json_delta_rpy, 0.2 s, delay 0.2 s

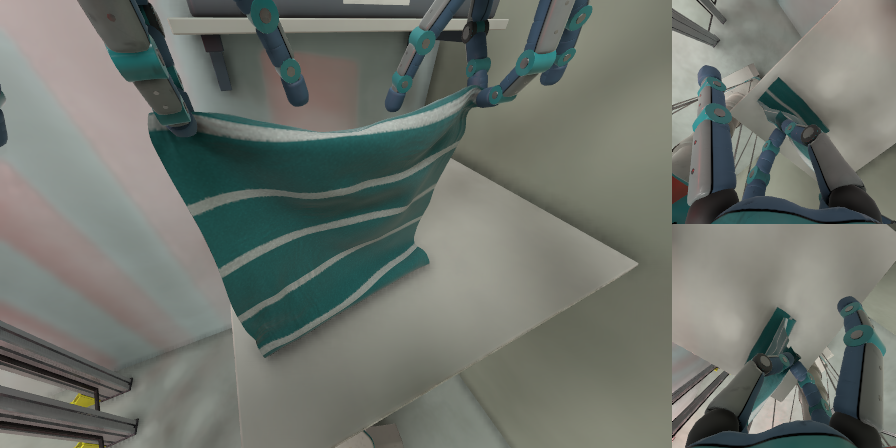R 381 -160 252, 20 -9 -98, -98 -8 -19, 0, tips 0 5 119, 75 0 121, 0 18 119, -76 0 121. L 315 71 259, 18 3 -98, 92 34 18, 0, tips 0 6 125, 83 0 119, 0 -6 124, -75 0 122. Base. Head -6 42. Camera 159 -9 297, 74 -8 -67, -10 -99 0

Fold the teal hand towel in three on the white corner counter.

{"right": {"position": {"x": -10.9, "y": -2.1, "z": 30.4}, "rotation": {"roll": 0.0, "pitch": -1.0, "yaw": 0.0}}, "left": {"position": {"x": -11.5, "y": -1.8, "z": 30.4}, "rotation": {"roll": 0.2, "pitch": -0.9, "yaw": 0.0}}}
